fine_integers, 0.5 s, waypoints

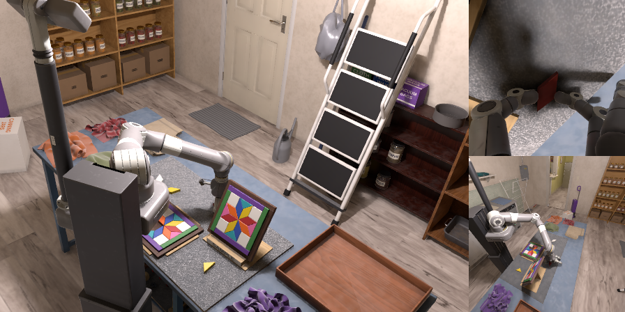R 559 -147 28, 6 1 -100, 99 11 6, 27, tips 0 -27 159, 30 125 157, 0 23 161, -30 124 158. Base. Camera -960 -677 1435, 78 25 -57, 34 -94 6
55896,-14723,2757,20625,23116,700,2717,0,-2714,15876,3034,12470,15696,0,2333,16103,-3034,12386,15782,0,0,0

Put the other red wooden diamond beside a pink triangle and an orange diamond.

55896,-14723,3357,20630,23128,749,1197,0,-2563,15704,3034,11265,16634,0,1880,15836,-3034,11669,16365,27,0,-1
